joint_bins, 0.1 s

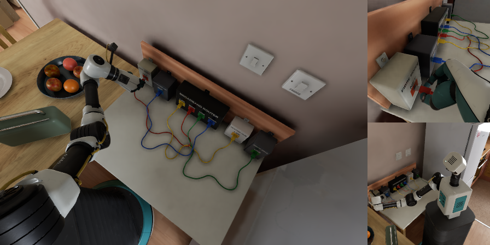R joints 39 13 50 -39 -99 151, 506 -507 58, 29 -51 -81, -87 -50 0, 6, tips 16 30 125, 17 56 126, 6 44 66, -10 42 58, -22 41 53. Torso joints 353. Base. Camera -53 -416 787, 34 -23 -91, -43 -90 7

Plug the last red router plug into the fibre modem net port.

130 128 125 128 129 128 0 128 128 128 128 128 128 128 128 128 128 128 128 128 128 128 128 128 128 128
